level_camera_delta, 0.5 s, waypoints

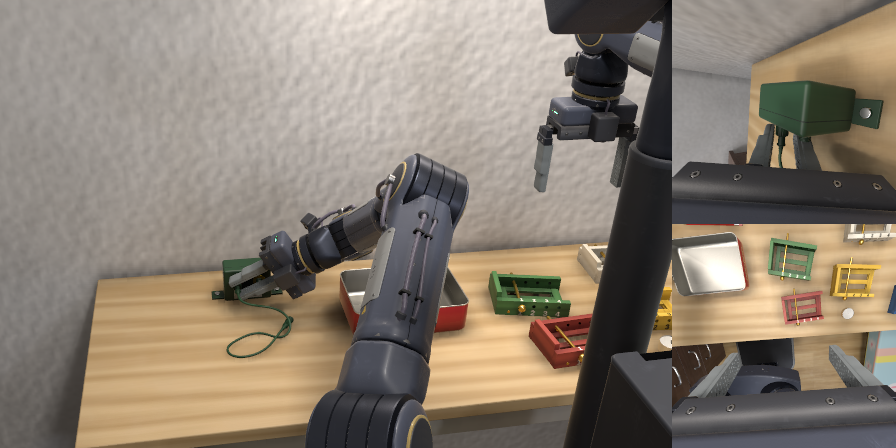R 368 476 1038, 0 100 0, 98 0 20, 110. L -144 756 1163, -86 52 5, 52 85 10, 23. Base. Camera 798, 1 47 88, 100 -3 0

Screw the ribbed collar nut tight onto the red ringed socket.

R500500500500500500500 L498501499505500471501
